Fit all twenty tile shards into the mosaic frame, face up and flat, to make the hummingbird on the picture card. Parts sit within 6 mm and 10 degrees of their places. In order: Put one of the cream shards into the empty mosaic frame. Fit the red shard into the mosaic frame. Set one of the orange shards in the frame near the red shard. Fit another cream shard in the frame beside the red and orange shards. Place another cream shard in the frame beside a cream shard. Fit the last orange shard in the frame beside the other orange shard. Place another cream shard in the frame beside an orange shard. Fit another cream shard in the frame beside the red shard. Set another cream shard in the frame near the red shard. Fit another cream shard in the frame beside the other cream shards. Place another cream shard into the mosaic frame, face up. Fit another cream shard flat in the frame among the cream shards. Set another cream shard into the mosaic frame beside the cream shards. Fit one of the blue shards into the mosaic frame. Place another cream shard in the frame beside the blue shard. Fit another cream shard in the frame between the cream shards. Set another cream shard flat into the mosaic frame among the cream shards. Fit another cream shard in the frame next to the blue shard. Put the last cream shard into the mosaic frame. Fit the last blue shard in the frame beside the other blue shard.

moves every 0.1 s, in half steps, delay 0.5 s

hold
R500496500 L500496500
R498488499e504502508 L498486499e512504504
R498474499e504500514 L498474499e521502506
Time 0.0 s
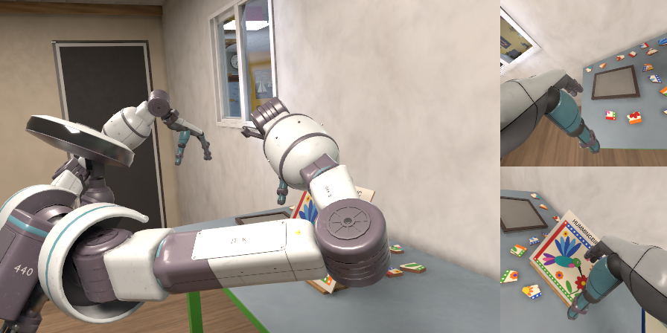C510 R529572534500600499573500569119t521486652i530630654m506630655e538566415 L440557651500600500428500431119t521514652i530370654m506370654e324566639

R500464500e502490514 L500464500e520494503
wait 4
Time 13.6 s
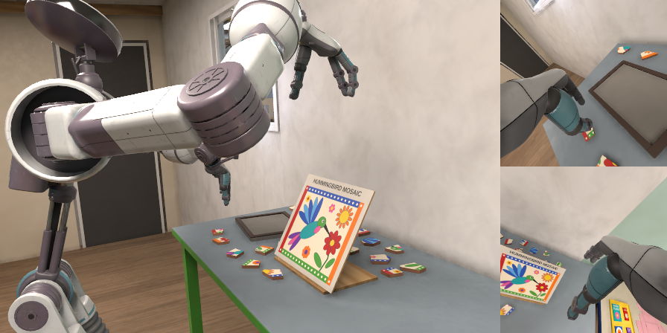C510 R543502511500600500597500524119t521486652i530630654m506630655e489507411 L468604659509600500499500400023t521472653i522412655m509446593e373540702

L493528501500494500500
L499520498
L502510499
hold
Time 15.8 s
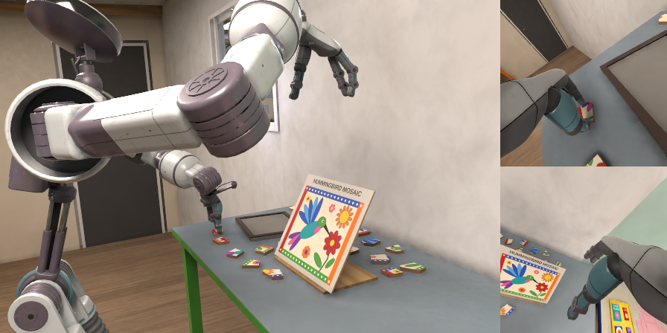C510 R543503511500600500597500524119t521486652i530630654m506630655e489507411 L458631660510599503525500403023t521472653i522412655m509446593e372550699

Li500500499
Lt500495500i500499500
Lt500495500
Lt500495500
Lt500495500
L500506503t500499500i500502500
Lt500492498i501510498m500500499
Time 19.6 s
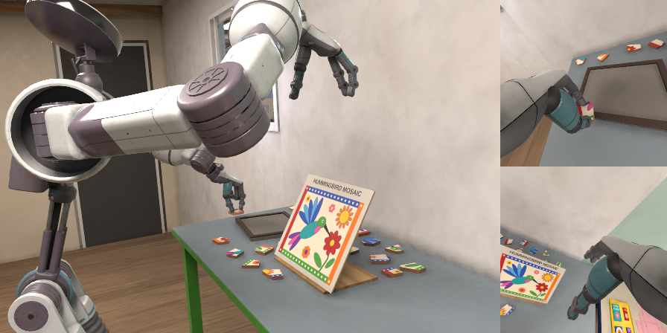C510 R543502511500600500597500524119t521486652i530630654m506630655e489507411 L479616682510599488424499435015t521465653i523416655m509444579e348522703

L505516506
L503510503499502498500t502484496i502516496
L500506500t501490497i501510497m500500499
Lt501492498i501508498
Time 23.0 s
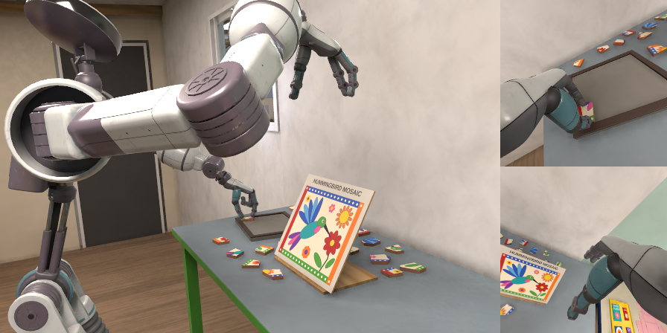C510 R543503511500600500597500524119t521486652i530630654m506630655e489507411 L487628690506598482405500469015t521465653i523416655m509444578e354527703

Li502518495m500500501
L500502500t501487497i501513497m500501504
L500500500t501498499i500503499m500502509
Lt501506500i500496500m500500510
Lt500508500i499495500m500500509
L500494500t500508500m500500506
L500490500m500500503
L500484500t500501500m500500502
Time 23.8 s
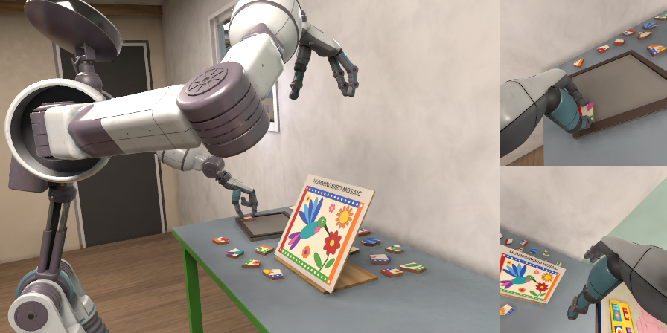C510 R543503511500600500597500524119t521486652i530630654m506630655e489507411 L487628690506598482405500469015t521466653i523416655m509446583e354527703

L500482500i500501500
L500488500t500499500
L500496500
hold
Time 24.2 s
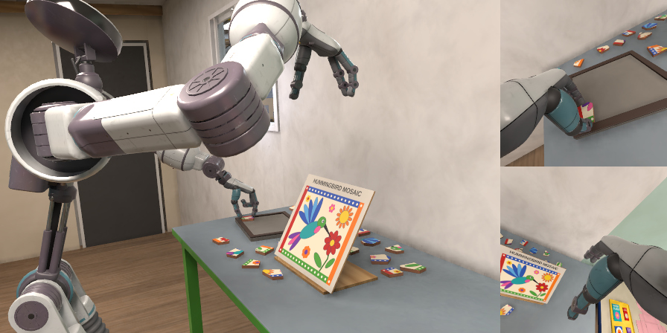C510 R543502512500600500597500524119t521486652i530630654m506630655e489507411 L487627691506598482405500469024t521473653i522411655m509446592e354527703

hold
L497490493500504500500
L492480484500512500500
L483472463503528500500
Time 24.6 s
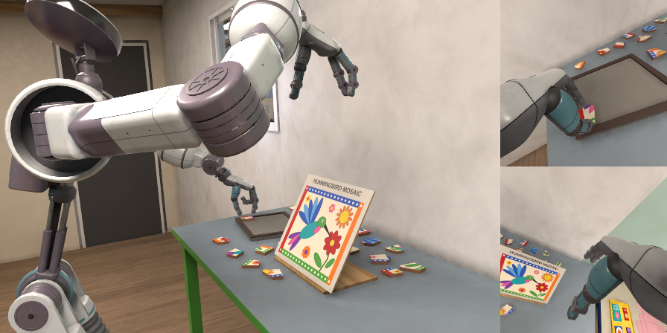C510 R543503511500600500597500524119t521486652i530630654m506630655e489507411 L487624691506598482405500469024t521473653i522411655m509446593e353526703

L474470439503544500500
L467478418503556500500
L463488407503566500500
L461496401503570500500
L461498401503572500500
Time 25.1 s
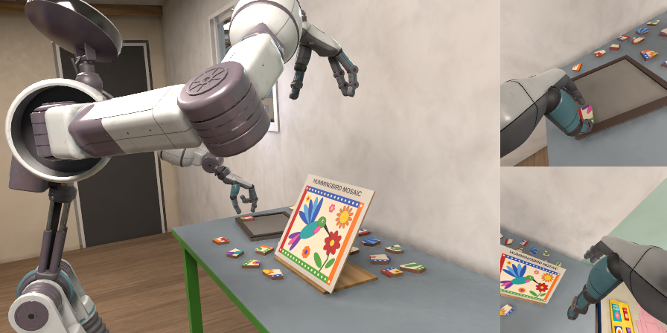C510 R544502512500600500597500524119t521486652i530630654m506630655e489507411 L485621687504598482402501479024t521473653i522411655m509446593e351524703

L461500401502572499500
L459500399502570499500
L458502400502570499500
L459506405502568499500
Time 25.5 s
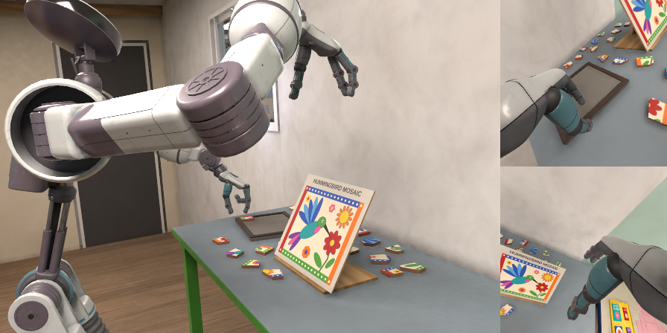C510 R543502511500600500597500524119t521486652i530630654m506630655e489507411 L478617670498599485402500518024t521473653i522411655m509446593e350522703

L466512417500558500500e541530500
L473520435500546500500
L482524455500532500500
L489528473498518501500
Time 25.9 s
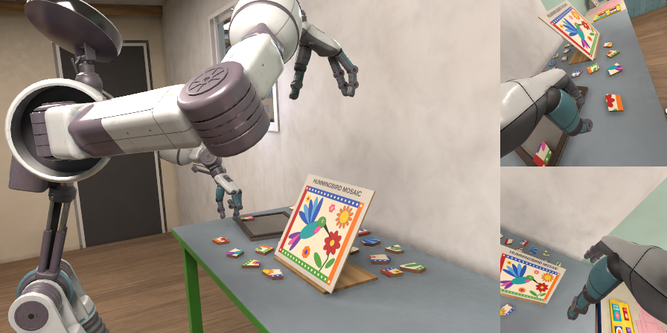C510 R543502512500600500597500524119t521486652i530630654m506630655e489507411 L469617650493599491423500564024t521473653i522411655m509446593e352525703

L497522490498508501500
L499516498
L500508500
hold
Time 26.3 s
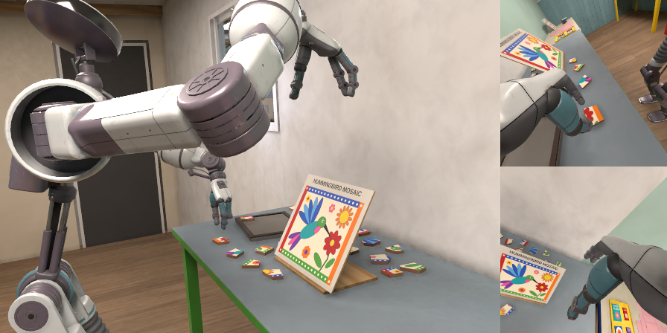C510 R544503511500600500597500524119t521486652i530630654m506630655e489507411 L462621633492600496456500590024t521473653i522411655m509446593e361532703

hold
hold
hold
L502510499501502502500
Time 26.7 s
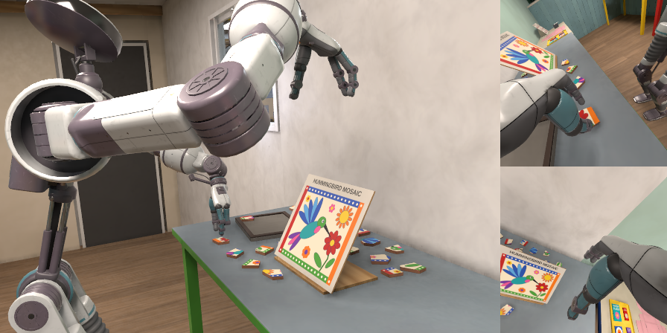C510 R543502512500600500597500524119t521486652i530630654m506630655e489507411 L462625632491599496459500591024t521473653i522411655m509446593e362534703

L506522498
L506528498500502500500
L503528500
L500520500
L500512500
hold
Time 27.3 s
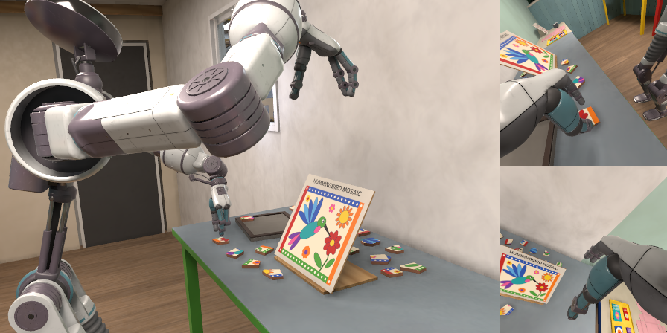C510 R543502511500600500597500524119t521486652i530630654m506630655e489507411 L462626631490599496460500592024t521473653i522411655m509446593e364536703

hold
L500502500
hold
hold
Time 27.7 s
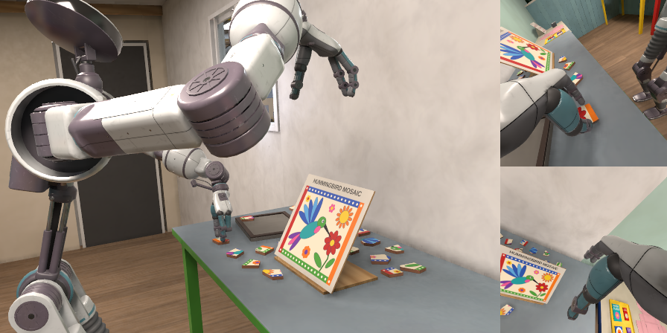C510 R544503512500600500597500524119t521486652i530630654m506630655e489507411 L463631631490599496460500592024t521473653i522411655m509446593e365538702

hold
hold
L500504500
hold
Lt500499501
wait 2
Lt500498500i500502500
Lt500494499i500505500
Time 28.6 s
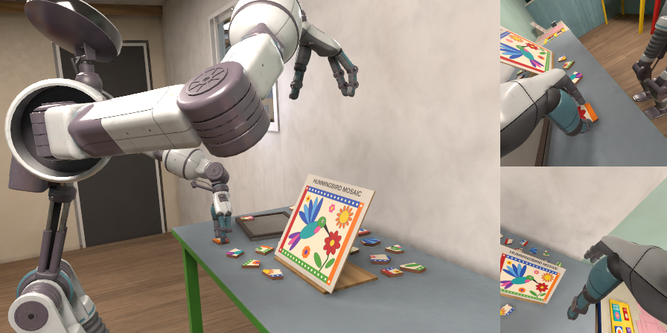C510 R543503511500600500597500524119t521486652i530630654m506630655e489507411 L463632631490599496460499592023t521472654i522411655m509446593e365538702

Lt500493499i501505500
Li501505500
Li501506500
Lt500500499i500506500
Lt500500499i500506500
Lt500499500i501507500
L498506501t501497500i501505499
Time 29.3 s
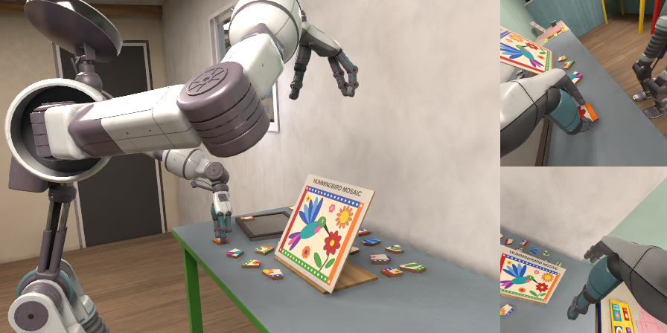C510 R543503511500600500597500524119t521486652i530630654m506630655e489507411 L463632631490599497460499592019t521470653i523415655m509446593e365538702

Lt501489499i502511497m500500497
Lt502482496i503517494m500501496
Lt501480495i503520493
L498504501m500500496
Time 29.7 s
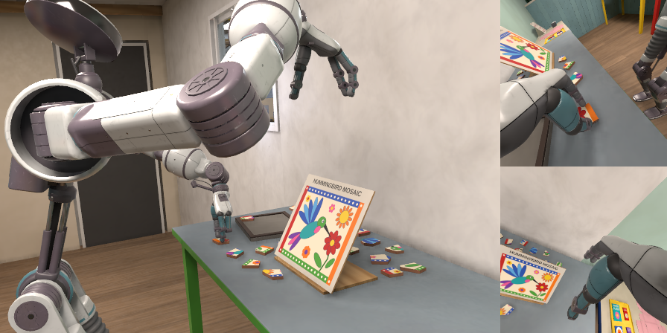C510 R543503511500600500597500524119t521486652i530630654m506630655e489507411 L463631631491599496460500592019t521471653i523419656m509446593e365538702

L498498501m500500496
L498488501m500500496
L498476501t502480495i503520494m500500496
L500470500
L500472497m500500496
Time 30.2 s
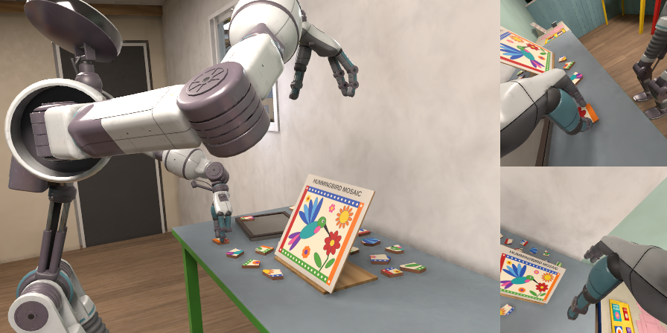C510 R543503511500600500597500524119t521486652i530630654m506630655e489507411 L463631631491599496460500592018t521471653i523419655m509447589e365538702

L502476499
L500486500m500499497
hold
hold
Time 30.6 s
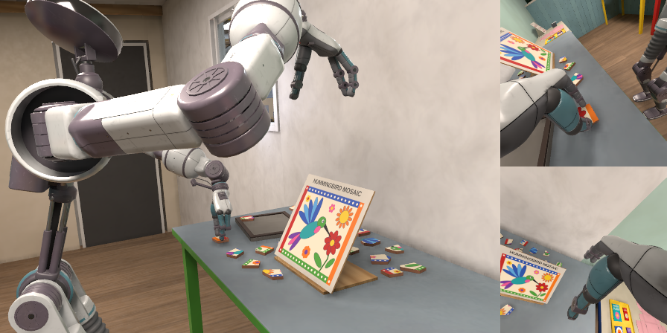C510 R544502512500600500597500524119t521486652i530630654m506630655e489507411 L462629631490599496460500592018t521471653i523419655m509446584e364537703

Lm500499499
L501498502
L505490503501498502500
L514480504501490502500
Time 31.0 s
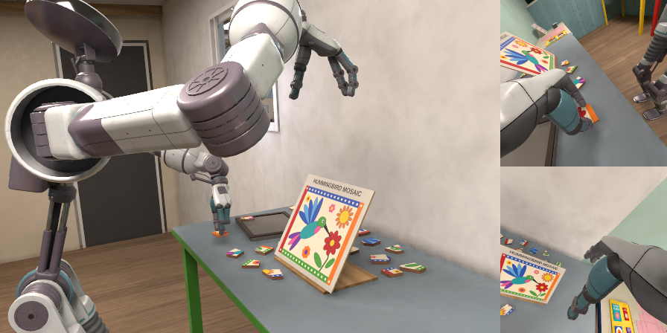C510 R543502511500600500597500524119t521486652i530630654m506630655e489507411 L462624631490599496460500592018t521471653i523419655m509446580e363535703

L532468508500476500500
L553464514498462501500
L569472519498450501500
L579486521498444501500e518498500
L583494523498440501500
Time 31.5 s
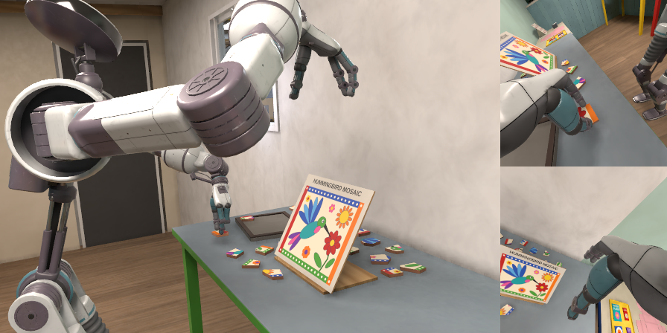C510 R543502511500600500597500524119t521486652i530630654m506630655e489507411 L463623632490599496459499591019t521471653i523419655m509444579e364535703

L586496523498438501500
L585500522499438498500
L583500523499438498500
L580502523499440498500
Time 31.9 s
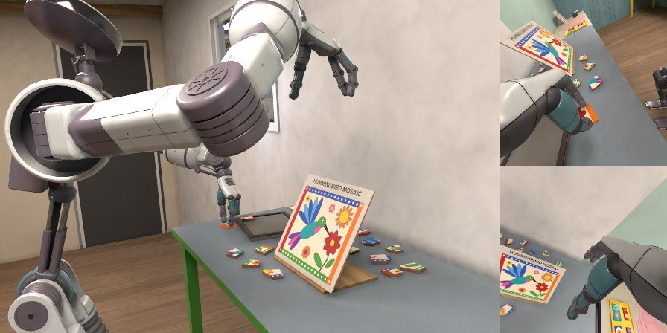C510 R543502511500600500597500524119t521486652i530630654m506630655e489507411 L473617634490599493438499578019t521471653i523419655m509444579e364534703

L579504521500442497500
L569512519502450499500
L555520514502460499500
L536524509500472497500
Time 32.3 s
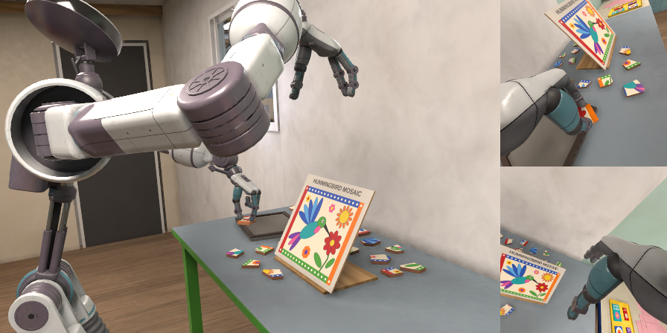C510 R544503511500600500597500524119t521486652i530630654m506630655e489507411 L491616639493599488410499543019t521471653i523419655m509444579e371536703

L519524505500484497500
L508522501502492499500
L503516500
L500508500
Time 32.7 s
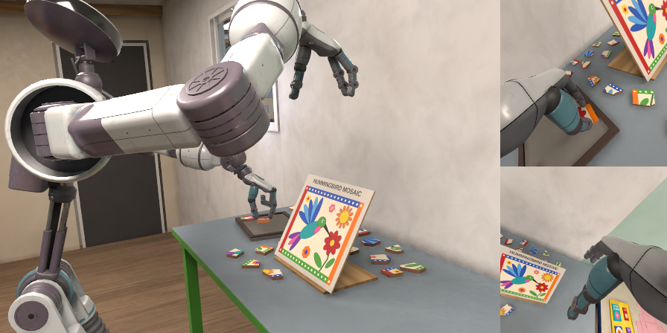C510 R543502511500600500597500524119t521486652i530630654m506630655e489507411 L509617643499599484400499500019t521471653i523419655m509444579e381544700

hold
hold
hold
hold
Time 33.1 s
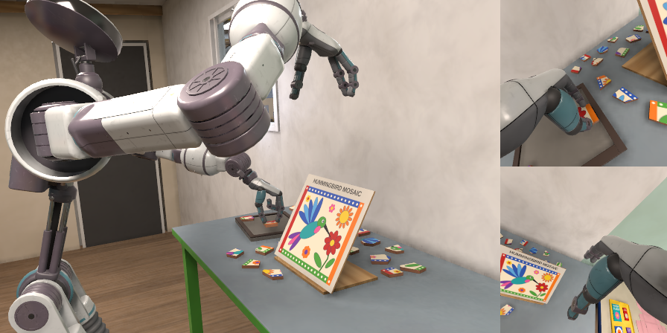C510 R543502512500600500597500524119t521486652i530630654m506630655e489507411 L513622644501599484401499489019t521471653i523419655m509444579e383548699

L503506500
L506510501500502500500
L504510499
L502506499
L500508500
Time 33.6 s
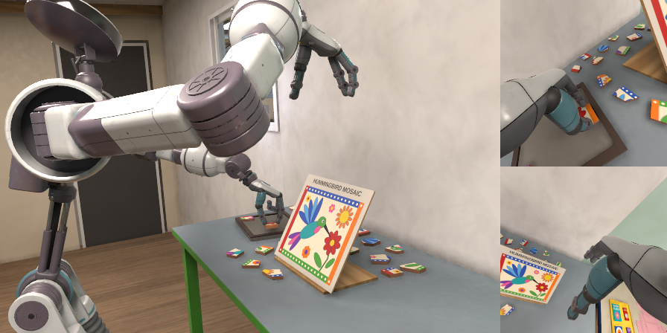C510 R543502511500600500597500524119t521486652i530630654m506630655e489507411 L513622644501599484401500489019t521471653i523419655m509444579e383548699

L500510500
L498508501
L500506503
L500506503e500494503
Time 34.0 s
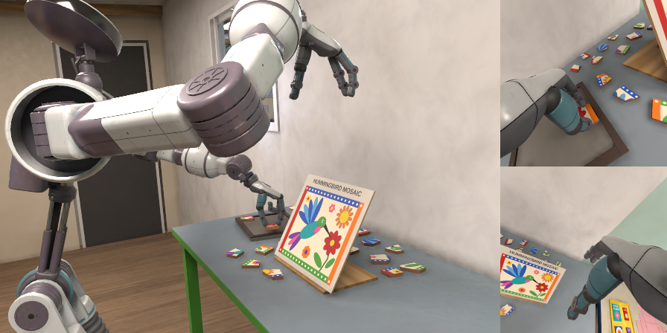C510 R544503511500600500597500524119t521486652i530630654m506630655e489507411 L514624644501599484401499489019t521471653i523419655m509444579e384549699

L499508498
L499506498
L499504498
hold
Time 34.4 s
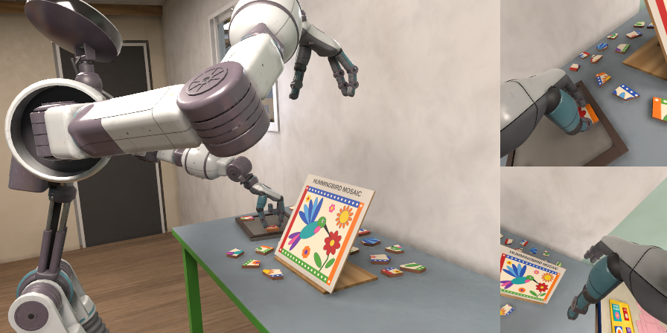C510 R543502511500600500597500524119t521486652i530630654m506630655e489507411 L514626645501599484401500489019t521471653i523419655m509444579e384549698

hold
hold
L500502500t502482496i503517495m500500501
L500504500t501491498i501507498m500501506
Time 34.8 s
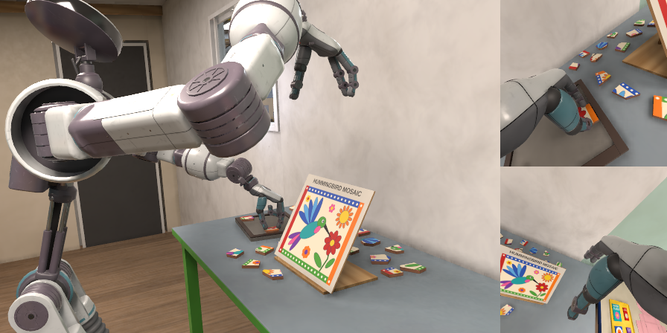C510 R543502511500600500597500524119t521486652i530630654m506630655e489507411 L514627644501599484401500490019t521471653i523419655m509444579e384549698

Lt500500499i499495499m500502510
Lt500504500i498490500m500500508
L502498499i498489500m500500504
L502492499t501505500m500500503
L500484500i500498500m500500503
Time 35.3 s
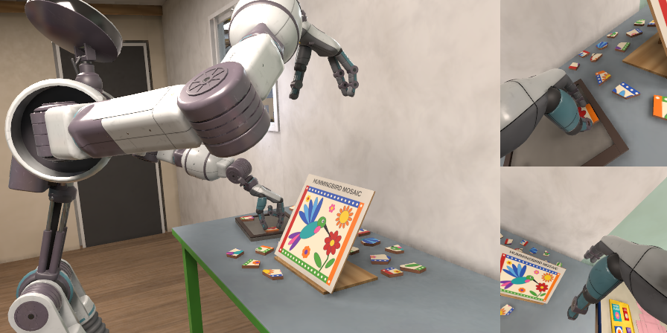C510 R543502511500600500597500524119t521486652i530630654m506630655e489507411 L514628645501599484401500489019t521471653i524419655m509445581e384549698

L498480501t500501500i500501500m500500504
L500486500t500499500
hold
hold
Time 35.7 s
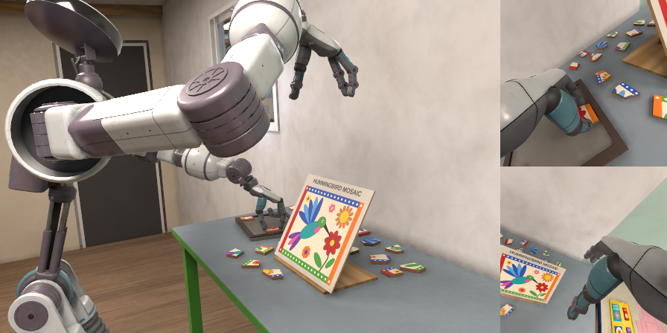C510 R544503511500600500597500524119t521486652i530630654m506630655e489507411 L514627644501599484401499489027t521475653i522408655m509446589e384549698

L500500500
hold
hold
L506490495i500502500
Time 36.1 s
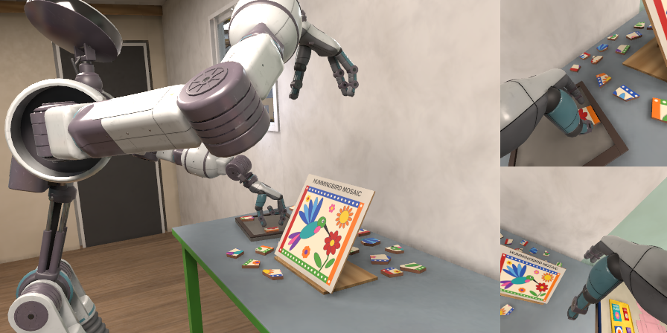C510 R543502511500600500597500524119t521486652i530630654m506630655e489507411 L514624644501599484401500489027t522475653i522409655m509446593e384548699

L518480488502498499500t500496500i501504500
L543474470i501505499m500500499
L567474453503498500500t499500500i500501500m499500500
L589482438506496501500t500499500i500501500
L598494433506496501500t500495499i500505499m500500499e610534454
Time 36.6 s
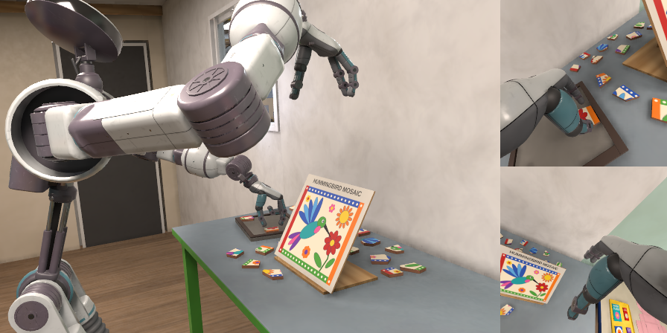C510 R543503511500600500597500524119t521486652i530630654m506630655e489507411 L514624644501599484401500489027t522475653i522409655m509446593e384548699

L589508438506496501500t500499500i500501500m500500501
L573514451t500498500i500502500m500499500
L546522468504498499500t500501501i500497501m500500501
L525524483
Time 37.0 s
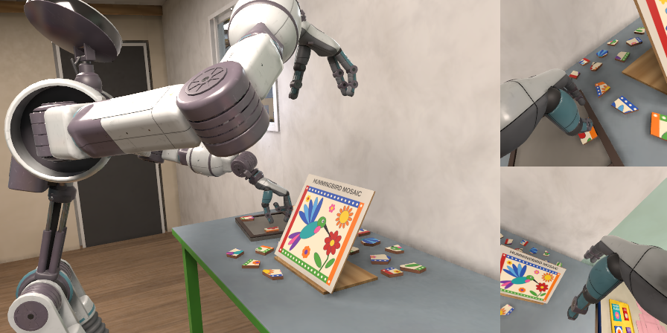C510 R543502512500600500597500524119t521486652i530630654m506630655e489507411 L524619637502599486401500488023t521473653i523413655m508446593e398554694

L511520494
L502516499
L500508500
hold
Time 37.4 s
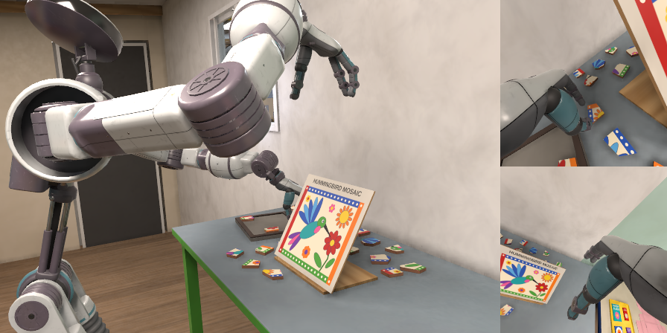C510 R544503511500600500597500524119t521486652i530630654m506630655e489507411 L541620626501599488401499486020t522470653i523415654m508446593e413558687

L500500500
hold
hold
L500510500
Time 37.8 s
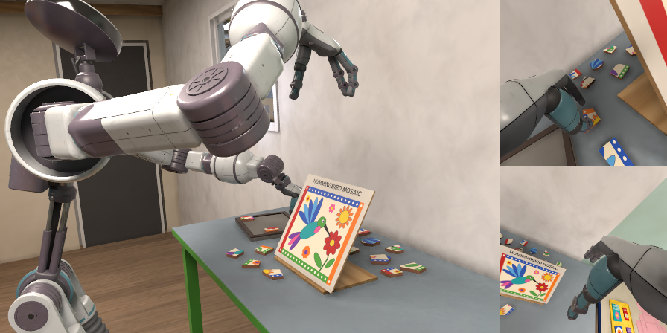C510 R543502512500600500597500524119t521486652i530630654m506630655e489507411 L544624624501599490401500485021t522471653i523413655m509446593e417561683

L502522499
L502530499
L501526502
L500520500
L500512500
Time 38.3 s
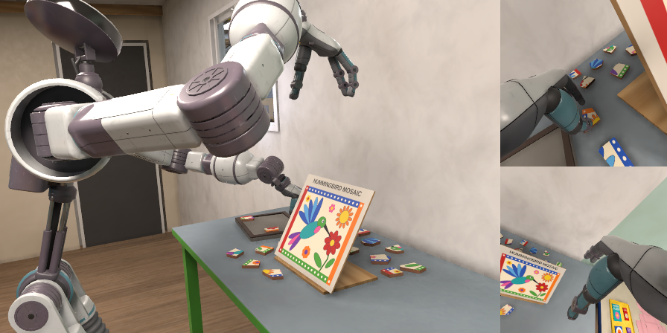C510 R543503511500600500597500524119t521486652i530630654m506630655e489507411 L544625623502599490401500485021t522471653i523413655m509446593e417561683

L500506500
hold
hold
Lt499501500
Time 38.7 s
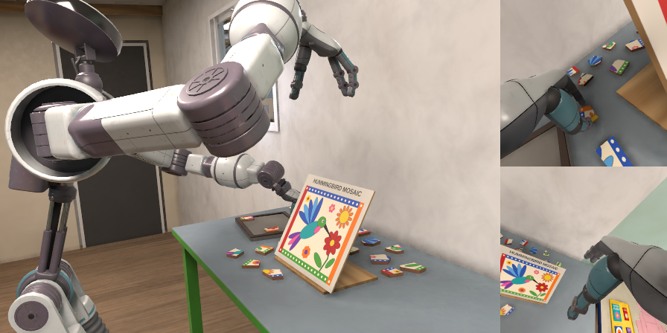C510 R544503511500600500597500524119t521486652i530630654m506630655e489507411 L544630623502599490401500485021t522471653i523413655m509446593e416564682

hold
hold
Lt500496500i500504500
Lt500494500i500506500
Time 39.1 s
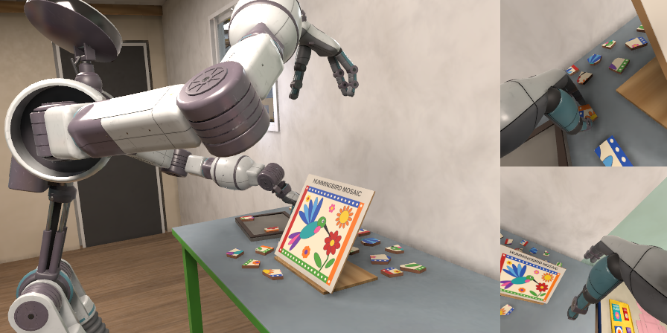C510 R543502511500600500597500524119t521486652i530630654m506630655e489507411 L544631623502599490401500485021t522470653i523413655m509446593e416564682

Li500506500
Lt500494500i501506500
Lt500499500i501506500
Li501507499
Lt500494498m500500499
Lt500486496i501512496m500500497
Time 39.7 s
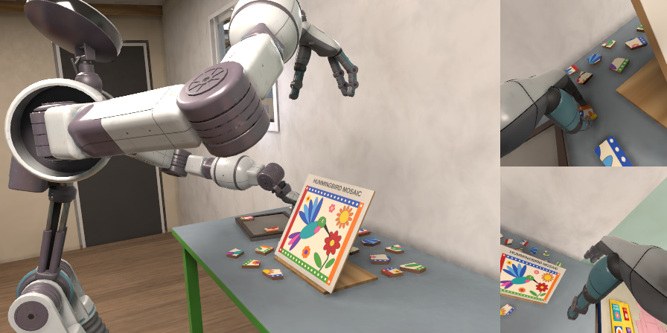C510 R543502511500600500597500524119t521486652i530630654m506630655e489507411 L544631623502599490401500485016t522467654i523417655m509446593e416564682

Lt501479494i503518494m500501496
Lt501477494i503520493m500500496
L500500500m500500496
L500492500m500500496
L500482500m500500496e502486506
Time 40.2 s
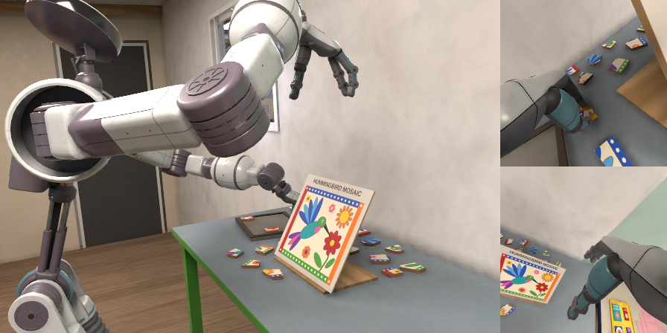C510 R543503511500600500597500524119t521486652i530630654m506630655e489507411 L545631623502599490401500485015t522468654i523420655m509446593e416564682

L500470500
L500468500m500500496
L500472500
L500482500m500500496
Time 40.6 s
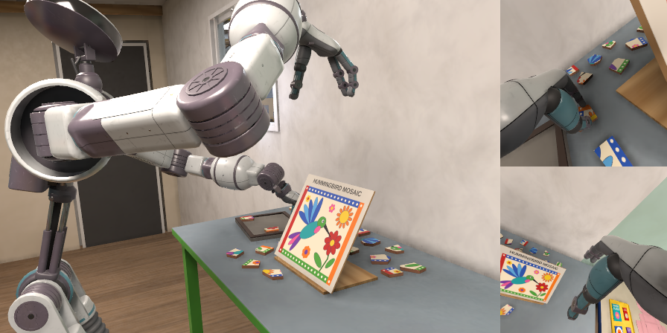C510 R543503511500600500597500524119t521486652i530630654m506630655e489507411 L544631623502599490401500485015t521468654i523420655m509446587e416564682

L500492500
Lm500499498
hold
hold
